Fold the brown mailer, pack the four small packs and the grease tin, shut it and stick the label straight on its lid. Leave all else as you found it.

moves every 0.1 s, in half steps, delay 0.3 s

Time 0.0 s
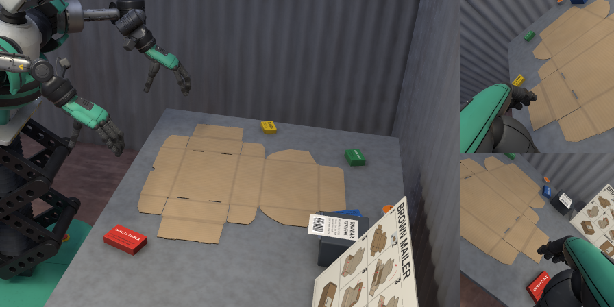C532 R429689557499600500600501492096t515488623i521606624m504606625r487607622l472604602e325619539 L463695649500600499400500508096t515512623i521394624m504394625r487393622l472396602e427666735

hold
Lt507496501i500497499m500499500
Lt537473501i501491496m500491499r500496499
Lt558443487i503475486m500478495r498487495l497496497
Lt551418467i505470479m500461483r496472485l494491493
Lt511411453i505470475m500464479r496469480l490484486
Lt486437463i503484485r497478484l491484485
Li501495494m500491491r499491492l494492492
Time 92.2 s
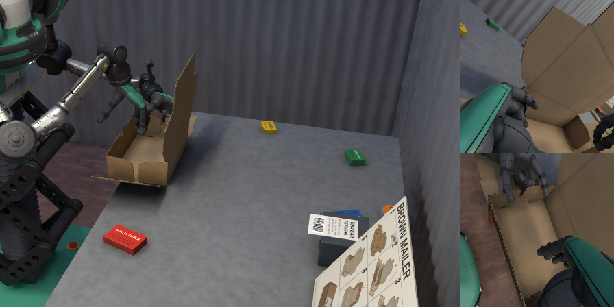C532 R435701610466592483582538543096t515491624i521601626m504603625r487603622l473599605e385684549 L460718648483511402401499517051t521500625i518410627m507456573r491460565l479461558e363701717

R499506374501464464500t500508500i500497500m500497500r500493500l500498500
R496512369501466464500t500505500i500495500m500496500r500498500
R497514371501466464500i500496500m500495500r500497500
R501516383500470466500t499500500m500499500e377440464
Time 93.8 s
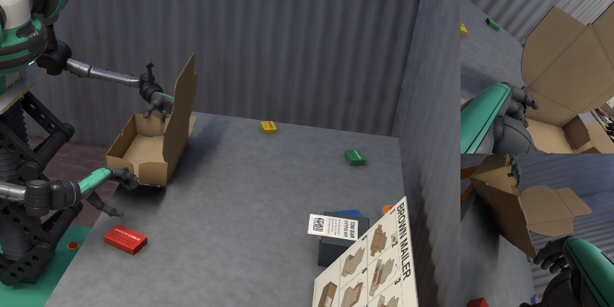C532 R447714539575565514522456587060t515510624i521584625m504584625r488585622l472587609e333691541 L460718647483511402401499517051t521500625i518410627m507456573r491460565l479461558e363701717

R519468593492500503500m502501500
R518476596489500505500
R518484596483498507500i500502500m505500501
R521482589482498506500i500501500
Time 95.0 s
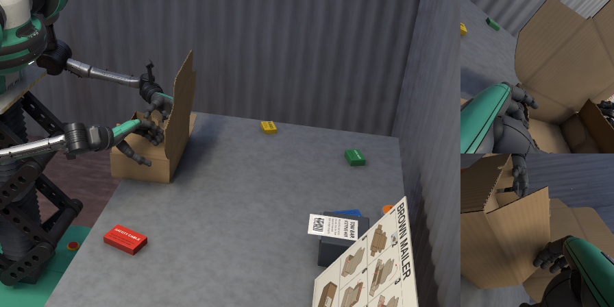C532 R459709588578563506520466592058t515509624i520579625m505584626r487585622l472587609e338695546 L460718647483511402401499517051t521499625i518409626m507456573r491460565l479461558e363701717

R504530505484500505500t500508500i501493500m500498500r500495500l500496500
R504522502475500506500t501510500i500492500m500498500
R503518498475500506500t500505500i500495500r500494500l500495500
R500518497478500507500t500505500i500494500m500496500r500494500l500495500
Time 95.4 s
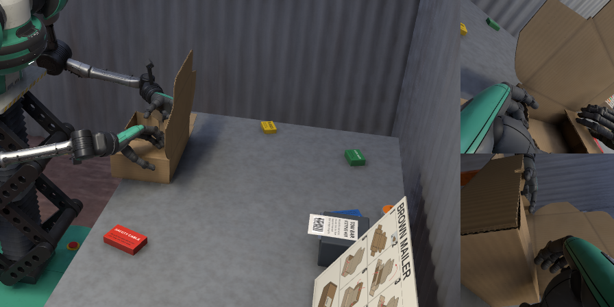C532 R460716594578563508519465592059t515510624i520584625m504584625r487585622l472586609e339697550 L460718647483511402401499517051t521499625i518409626m507456573r491460565l479461558e363701717

R500518497478500507500i501494500m500496500r500493500l500493500
R500518497478500507500e508508511
R500518497479500505500t500504499i501494500m500496500r500495500l500495500e507506512
R502516496482500506500t500504499i501494500m500496500r500496500l500496500e508504507
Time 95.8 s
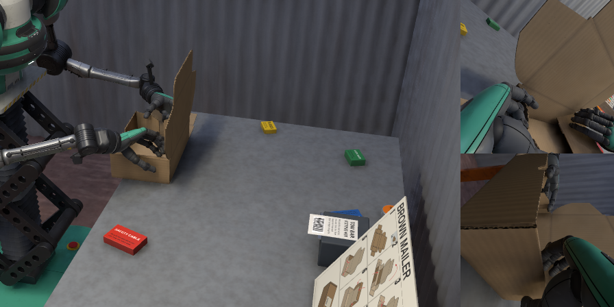C532 R460721594575566495521483596047t515518624i520579625m504581625r487578622l472580609e341697550 L460718647483511402401499517051t521499625i518409626m507456573r491460565l479461558e363701717

R501512494482500506500t500504499i500494499r500496500l500496500e509502506
R501514494481500504500t500503499i500494499m500497499r500497500l500497500e509504506
R502512496481500504500t500504499i500494499m500497499r500497500l500497500e509504506
R501510494484500505500t500505500i500494500m500497500e508502504
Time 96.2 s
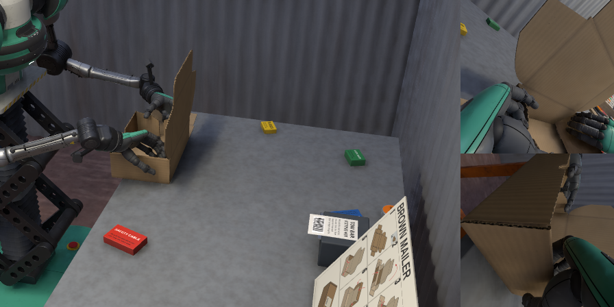C532 R460724593573567485521499598037t515523624i521574625m504576625r487571622l472573609e343698552 L460718647483511402401499517051t522499625i518409626m507456573r491460565l479461558e363701717

R501508494485500503500t500505499i501494499m500498500e507500502
R501508492490500503500t500505499i501493499m500498500e504500502
Ri501492499
R502508493497500502500
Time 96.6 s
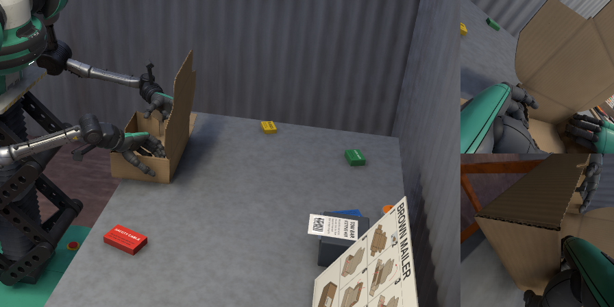C532 R459726592571566476521512597030t515527623i520572625m504572624r488567622l472570609e344699553 L460718648483511402401499517051t522499625i518409626m507456573r491460565l479461558e363701717

hold
hold
R501510492t501506499i501489498m500498500
R503512490t501507499
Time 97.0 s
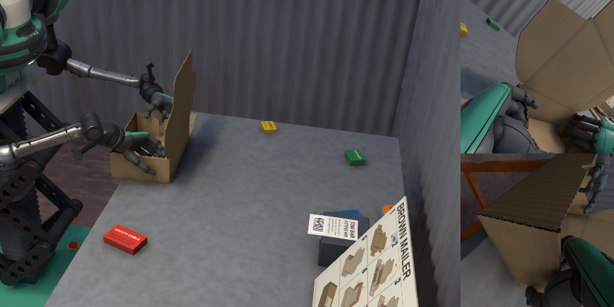C532 R459726592571565474521517596025t516532622i520573625m504570624r488567622l472569609e345699553 L460718648483511402401499517051t522499625i518409626m507456573r491460565l479461558e363701717

R503514490500500503500t501509497i500485497m500496499r500497500l500497500
R502514489501500502500t501509497
R502510489510500500500t501510497i500484497m500497499r500498500
R502506486520502497500t501510497
R502502486528502494500t502511496i501484496m500497499
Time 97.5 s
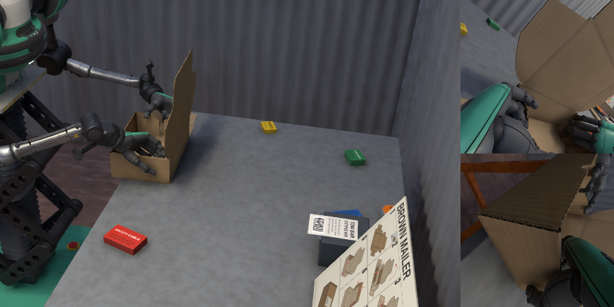C532 R459726591571566474520516597021t516534622i520572625m504568624r488566622l472568609e345699553 L460718648483511402401499517051t522499625i518409626m507456573r491460565l479461558e363701717

R502500486533500491500t502511496i501483496m500496499
R502496486536500491500t503513496i500480495m500492499r500495499l500498500
R504494485536502491500t503514495m500492498r500494498
R504494485534502492500t503516495i499480495m500491498l500497500
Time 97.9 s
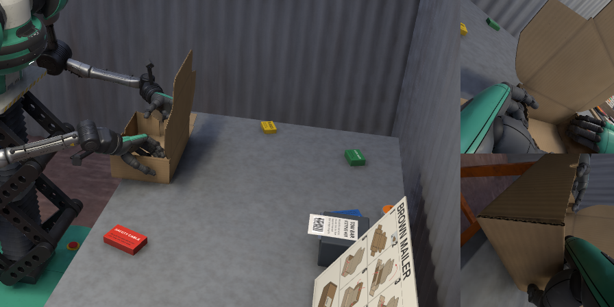C532 R459727591572567484521502598019t515536621i520571626m504569624r487565622l472566609e342698550 L460718648483511402401499517051t522499625i518409626m507456573r491460565l479461558e363701717

R503496488531502492500t504519493r501493498
R505494489515504494500t505521492i499482495m501491497
R505496494494504499500t505524490m501491497l501497499
R505496496481502504500t506525490i499483494
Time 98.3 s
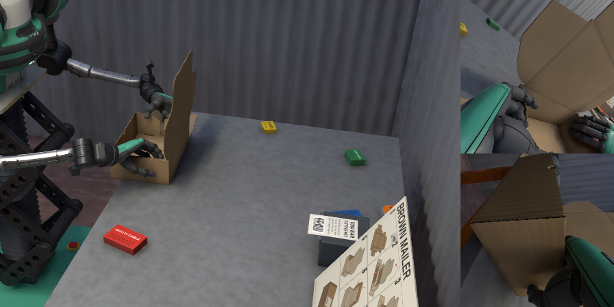C532 R459726590576565503519473594016t514535622i521566626m504567625r487566622l472565609e339695546 L460718647483511402401499517050t522498625i518409626m507456573r491460565l479461558e363701717

R504500499472500506500t506526489i499482494m500491497r500492497
R505500496476500505500t505528488i499480493m500490497l500499500
R504502495490502503500t504529486i499478492
hold
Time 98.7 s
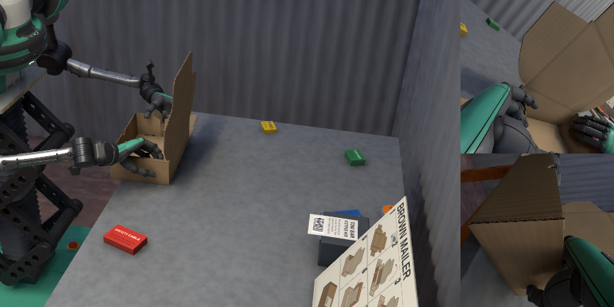C532 R459726590576565500520477595016t515535622i521565626m505566625r488565622l472563609e339694545 L460718647483511402401499517050t522498625i518409626m507456573r491460565l479461558e364701717

Rt504531485i498476492m500490496l500499500
R504504495
R503502498491500501500t504532483i498475491m500489496
R506500501479500505500t504533482l500499500
R505500504469502508500t504534482i500474490e518514521
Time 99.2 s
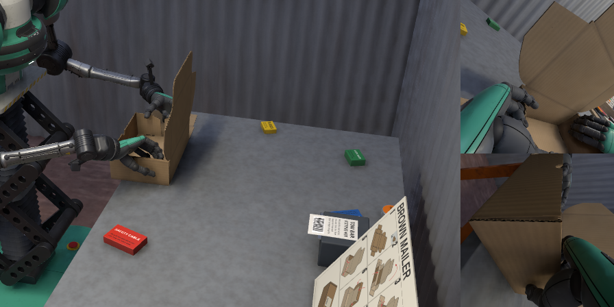C532 R459725590574566493520487597015t517535623i522566626m504565625r487563621l472562609e341694545 L460718648483511402401499517050t522498625i518409626m507456573r491460565l479461558e364701717

R505502504464502509500t504536481r501497499l500499500
R504504502479502505500t503537479i499473489r501499500l500499500
R502504496504502499500r500498500
R500504493522500496500
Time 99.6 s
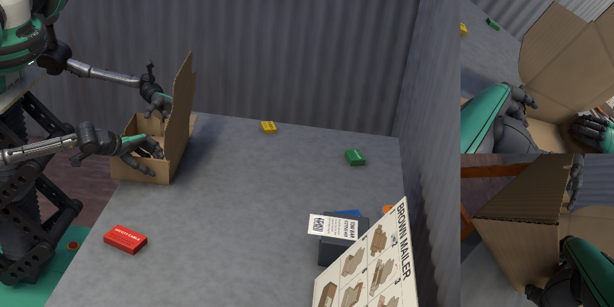C532 R459725590573567484520501598015t518535623i521566626m504563625r487560620l472561609e343696547 L460718647483511402401499517050t522498625i518409626m507456573r491460565l479461558e364701717

R500502493531500495500
R502500493534502492500t501538479i498475490r500498500l500499500
R502498493536502491500r501496499e482490489
R502496493534502492500
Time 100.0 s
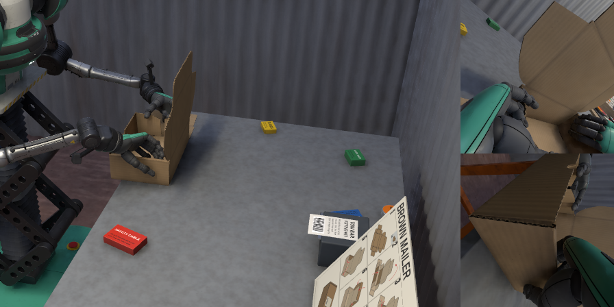C532 R459725590573567484520501598015t519534623i522565626m504562624r488559620l472560609e343696547 L460718647483511402401499517050t522498625i518409626m507456573r491460565l479461558e364701717

R502496493531502492500t503536480i498478491r501491497l501498500
R504496492516502495500
R505496496497502502500
R504496499479502505500i498480492m501489495r501488495l504495499
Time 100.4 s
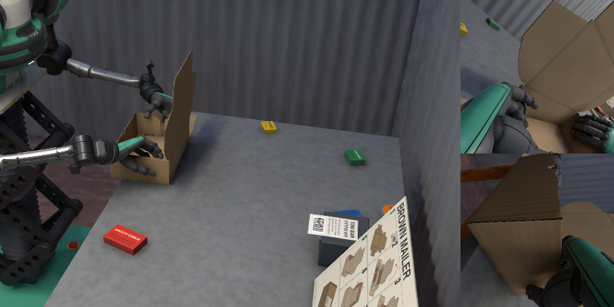C532 R459725590576565499519479596013t516535623i522563625m504563625r487563622l472561609e340693543 L460718647483511402401499517050t522498625i518409626m507456573r491460565l479461558e364701717

R504500502470502507500
R503500500478502507500l504498499
R503500498491502504500r501492497l504500500
hold
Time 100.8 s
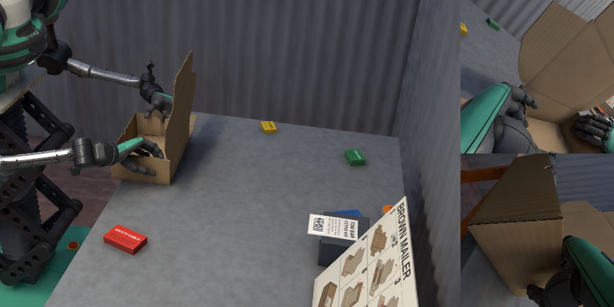C532 R459725589576565500519477595013t515536623i521562625m504564625r487564622l470560609e340692542 L460718648483511402401499517050t522498625i518409626m507456573r491460565l479461558e364701717

R502500496
hold
R503502500491502501500
R502502503478500504500
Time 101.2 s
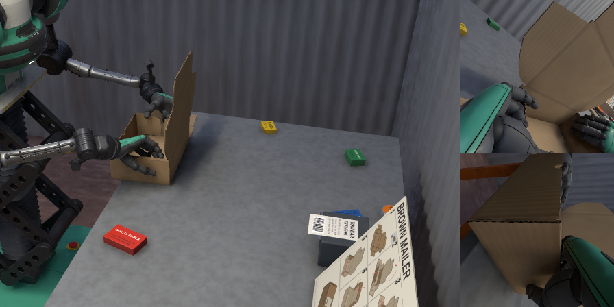C532 R459725589574567493520488597012t516536623i519563625m504563625r488562621l472559609e342693542 L460718648483511402401499517050t522498625i518409626m507456573r491460565l479461558e364701717

R504502505470500507500
R505504506467502509500m500492497r500495499l499499500
R502502503
R502500499504502499500t501534481i502481493m500495498r500499500l499500500
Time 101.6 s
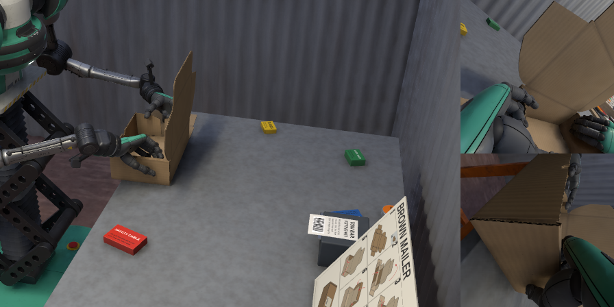C532 R459725589573567486520499598012t517535623i518563625m504562624r488559620l474559609e343693543 L460718647483511402401499517050t522498625i518409626m507456573r491460565l479461558e364701717

R500500497524500495500t499531484i502484494m500497499l499502500
R502500496532500494500t498527487i502486496m500498500r500499500
R502500496534502492500
R502496496536502491500l500499500
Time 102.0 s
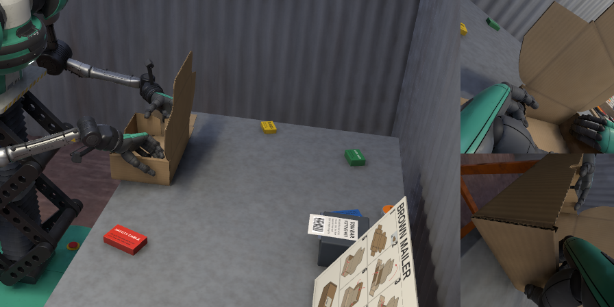C532 R459725590572567482520505598012t518535623i519562625m504561624r488558620l473558609e345695545 L460718647483511402401499517050t522498625i518409626m507456573r491460565l479461558e364701717

R501496494534502492500t501530485i499484494m501495497r501494498
R502498493530502493500t503534482i499483493m501493496r501492497
R502498493515502497500t505537479i499482492m501491496r501490496l502496499
R505496496496502501500l503494498
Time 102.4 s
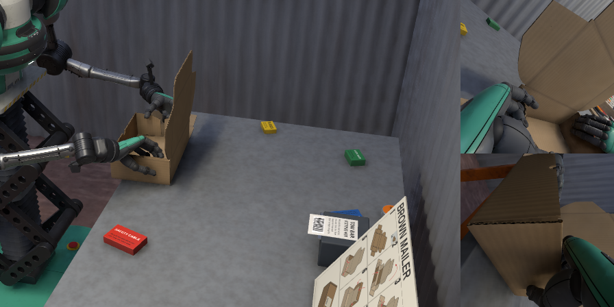C532 R459724590576565500519478596013t514535623i521561625m504563625r487563622l472561610e342691540 L460718647483511402401499517050t522498625i518409626m507456573r491460565l479461558e364701717

R504498499479502505500t506536480i500483493
R503500500472502508500
R503500500478502507500i500482493l503496499
R502500499490502503500r500492497
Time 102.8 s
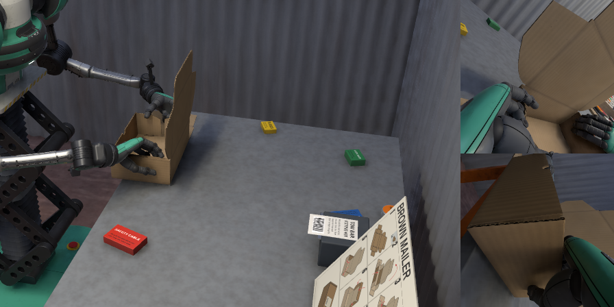C532 R459724589577564502519474595012t514536622i520561625m505563625r488564622l471563610e341690539 L460718648483511402401499517050t522498625i518409626m507456573r491460565l479461558e364701717

hold
Ri498481492m499493497l501500500
hold
R503502500492500503500
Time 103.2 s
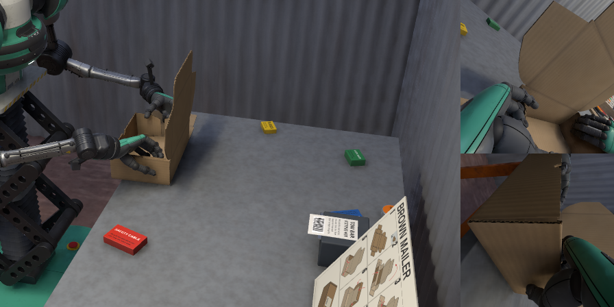C532 R459725589575566493520488597012t516536623i522562625m505562624r488562621l473559609e343690539 L460718648483511402401499517050t522498625i518409626m507456573r491460565l479461558e364701717

R504504502479500505500
R504504505469500508500
R503504508464502509500
hold
